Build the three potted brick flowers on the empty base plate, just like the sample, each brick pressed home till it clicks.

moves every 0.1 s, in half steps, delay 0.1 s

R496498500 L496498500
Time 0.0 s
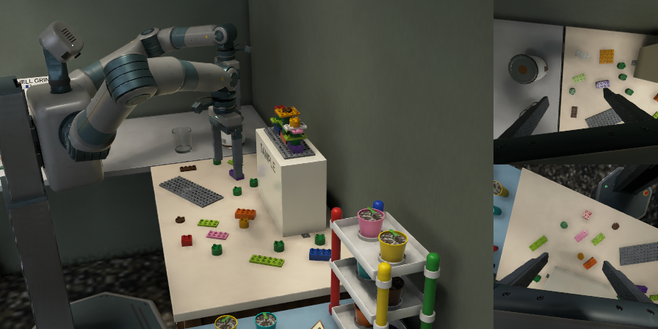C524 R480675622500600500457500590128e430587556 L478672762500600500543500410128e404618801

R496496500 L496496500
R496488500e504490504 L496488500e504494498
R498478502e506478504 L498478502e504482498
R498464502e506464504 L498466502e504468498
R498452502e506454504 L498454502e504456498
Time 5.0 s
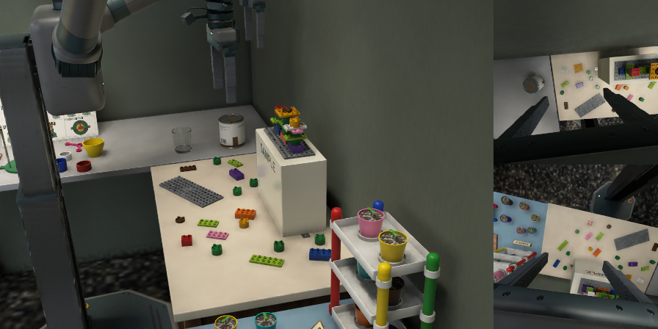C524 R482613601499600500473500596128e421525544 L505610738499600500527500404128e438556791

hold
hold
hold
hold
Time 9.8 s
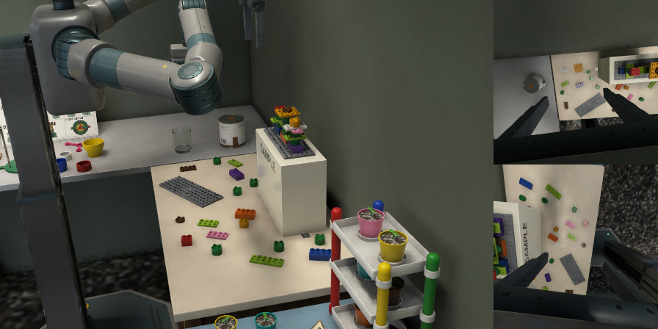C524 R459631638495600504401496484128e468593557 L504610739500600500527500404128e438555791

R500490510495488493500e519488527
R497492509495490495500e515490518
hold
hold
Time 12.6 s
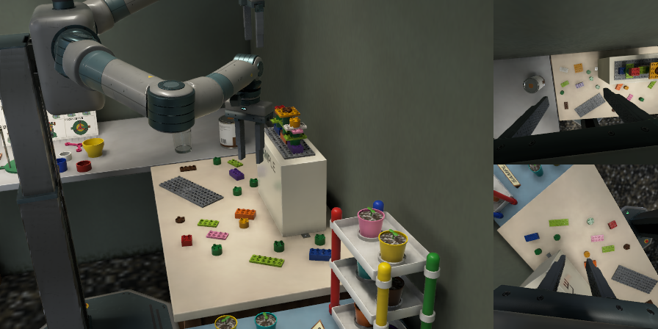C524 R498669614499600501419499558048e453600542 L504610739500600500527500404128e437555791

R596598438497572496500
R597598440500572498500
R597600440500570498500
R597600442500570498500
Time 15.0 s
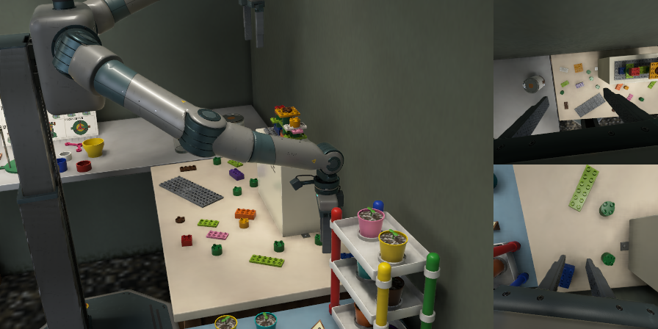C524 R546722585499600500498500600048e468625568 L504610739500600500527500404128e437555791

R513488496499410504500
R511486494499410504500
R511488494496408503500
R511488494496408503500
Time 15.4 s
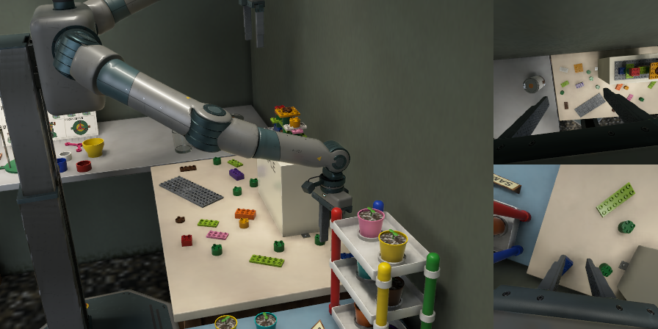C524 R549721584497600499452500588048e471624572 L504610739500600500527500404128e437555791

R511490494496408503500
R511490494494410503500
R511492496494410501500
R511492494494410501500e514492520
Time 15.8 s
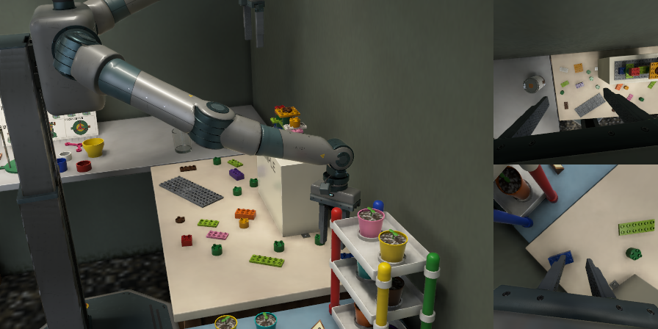C524 R551719582497600496416500554048e473623575 L504610739500600500527500404128e437555791

R513492494496408501500
R513490494496408501500
R515490495496408499500
R513492496494410499500
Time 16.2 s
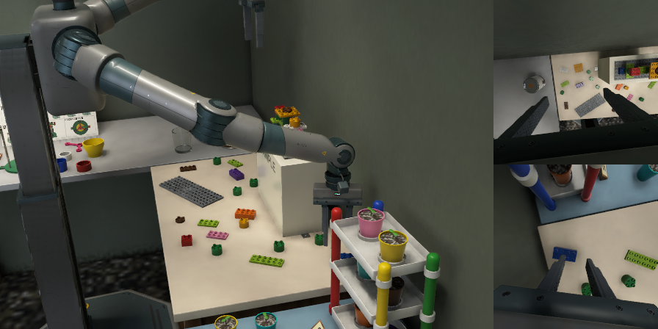C524 R554719581499600492400500508048e474622576 L504610739500600500527500404128e437555791

R513494494494410499500
R513494496495410497500
R515496495495408497500
R514500497497408496500
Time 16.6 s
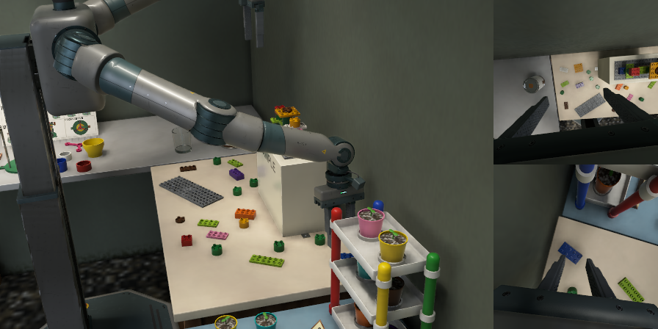C524 R556718580504599490408500460048e473622575 L504610739500600500527500404128e437555791

R514504497497408496500
R512508500497410496500e498504502
R508512501497410494500e500504498
R504514501497412494500
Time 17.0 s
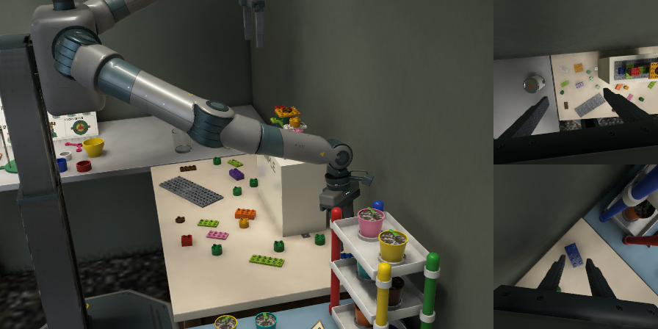C524 R559719580510599492438500421048e472622573 L504610739500600500527500404128e437555791

R502514502497420496500
R498510502497442496500
R499504504500468498500
hold
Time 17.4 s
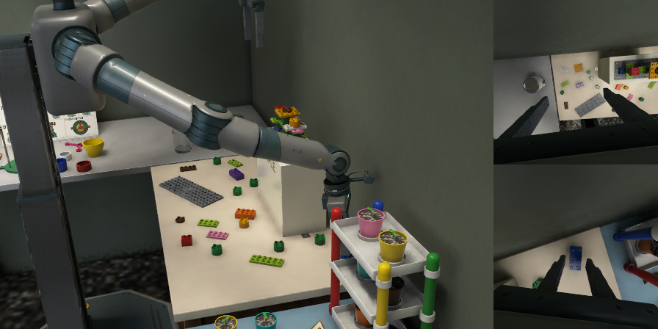C524 R560722580515599496478500403048e471623572 L504610739500600500527500404128e437555791

hold
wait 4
R496494501
hold
hold
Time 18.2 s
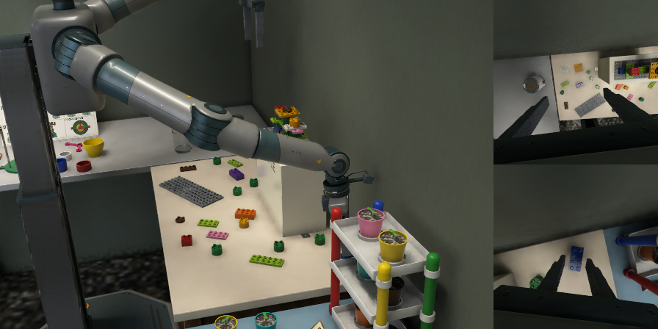C524 R560722580516599497483500401048e471623571 L504610739500600500527500404128e437555791

hold
hold
R498512500
R498526500
R498538500
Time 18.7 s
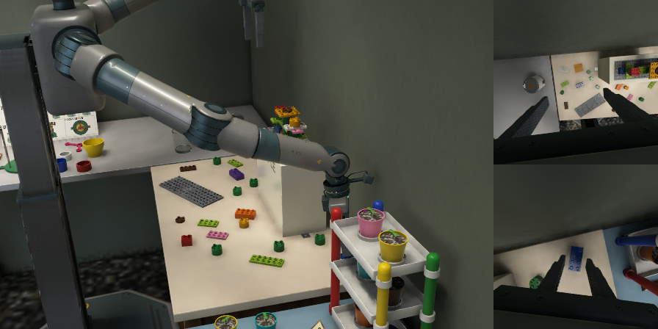C524 R560723580516599497483500401048e471623571 L504610739500600500527500404128e437555791

R498538500
R498530500
R496518501498500500492
R496506501
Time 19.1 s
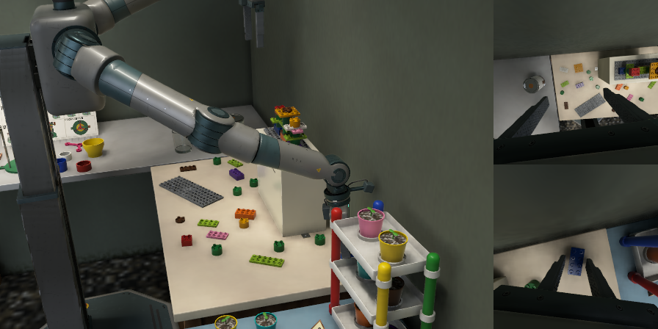C524 R561729580515599498483500401048e472627576 L504610739500600500527500404128e437555791

R496500503500500500460
R496496501500500500460
R496496501
hold
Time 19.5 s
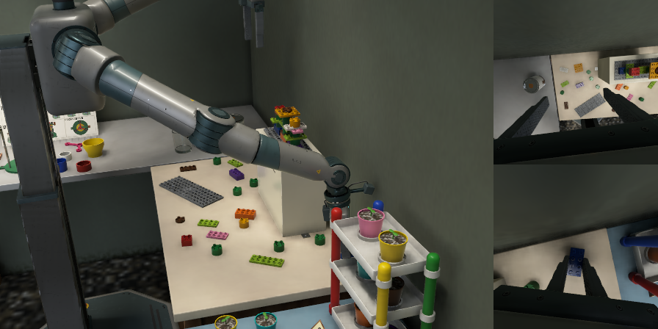C524 R561730579515599497483500401031e472628578 L504610739500600500527500404128e437555791

R496494503
R496480503
R492462503
R476442504500502498500
R450436507500504498500
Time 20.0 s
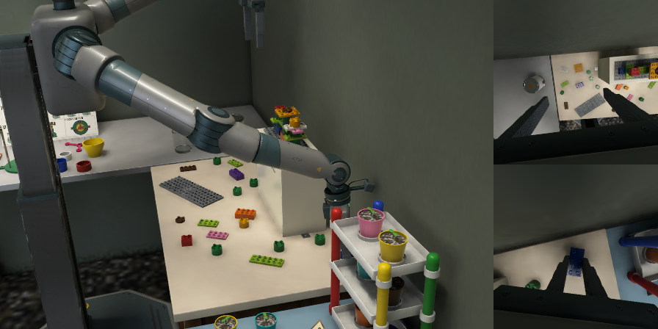C524 R561727580515599497483500401031e472627576 L504610739500600500527500404128e437555791

R414444509500508500500
R385460515502510500500e440458391
R363476519502512502500
R349488521502514502500
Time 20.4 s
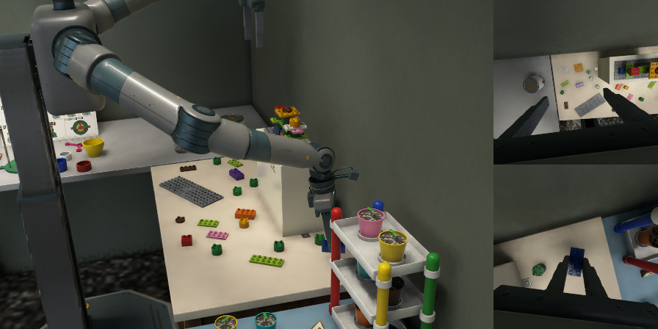C524 R549719581517599496479499402031e464620560 L504610739500600500527500404128e437555791

R344494524502516502500
R340496527500518502500
R342496535500518502500
R345498544500518502500
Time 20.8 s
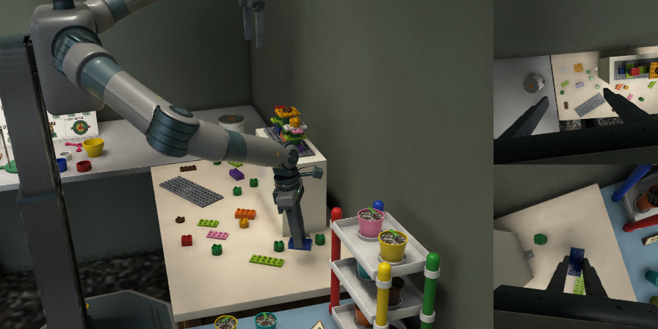C524 R525718585516599495471500404031e452615545 L504610739500600500527500404128e437555791

R352498559500518502500
R361498574500520502500
R372498592500520502500
R385498606500520502500e516526520
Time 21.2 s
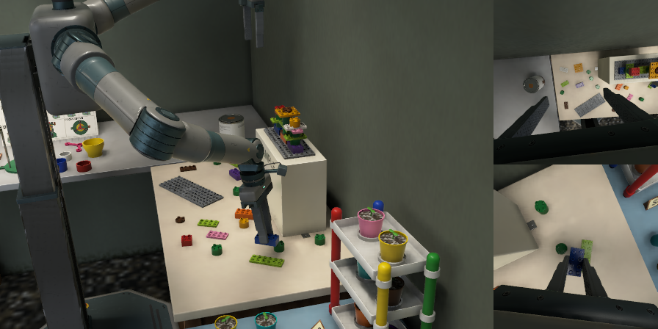C524 R503718594515599493461500408031e445614538 L504610739500600500527500404128e437555791

R400498622500520502500
R412498630500520502500
R423498636500520500500
R428498639500518500500
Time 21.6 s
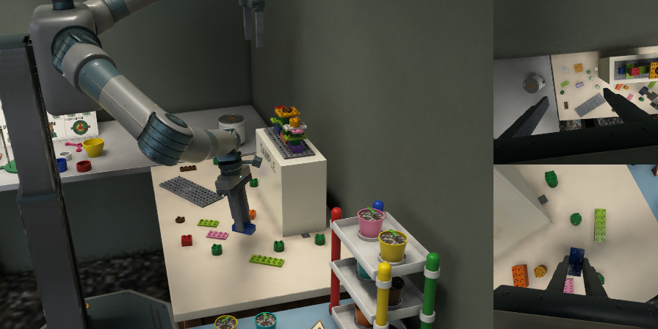C524 R487718612514599492452500413031e448619543 L504610739500600500527500404128e438555791

R432498642500518500500
R433500644500518500500
R435500644500520500500
R435500644502518500500
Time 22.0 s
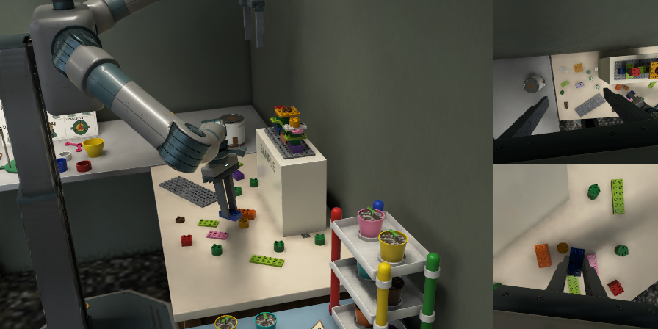C524 R477718634513599490443500418031e457630557 L504610739500600500527500404128e438555791

R435500644500518500500e545572634
R435500644500518500500e538568642
R435500644500518500500e531566649
R434502642500516500500
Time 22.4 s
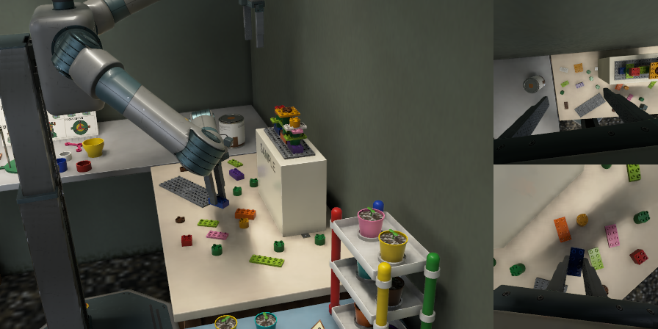C524 R467719656512599489435500424031e464642577 L504610739500600500527500404128e438555791

R436508640502516500500
R439514635502514500500
R451522609502512500500
R465528575500508500500
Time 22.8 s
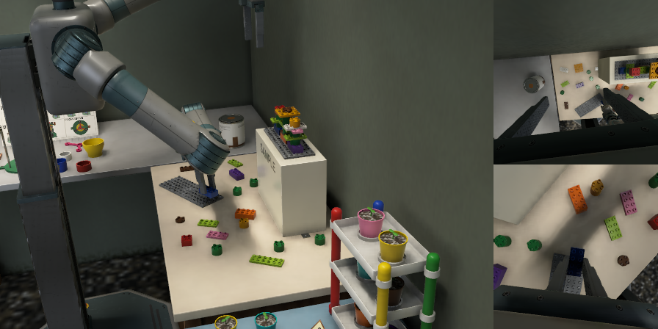C524 R458720678511599489429500430031e466652600 L504610739500600500527500404128e438555791

R479524540
hold
R495506505
hold
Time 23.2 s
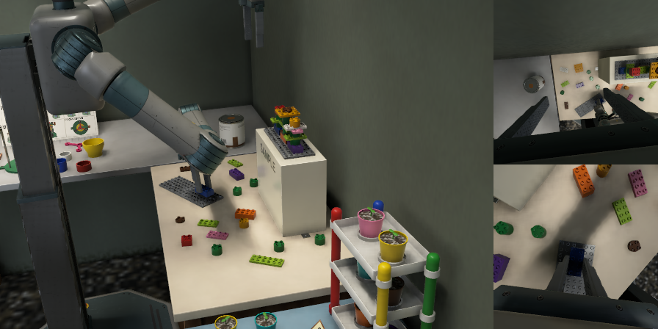C524 R455724685511599488427500432031e464657610 L504610739500600500527500404128e438555791

hold
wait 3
R500498498
R502500498
hold
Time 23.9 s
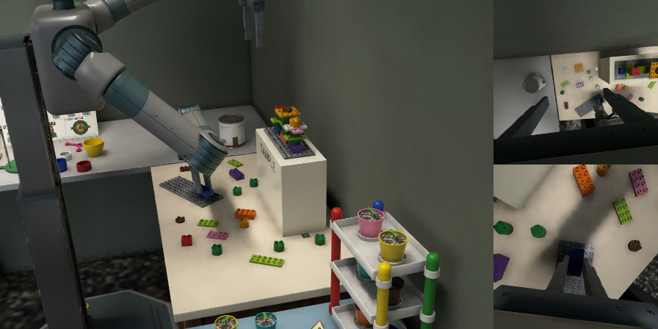C524 R454724685511599488427500432031e464657610 L504610739500600500527500404128e438555791

R500500498
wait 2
R494488503
R491480508
R486480513
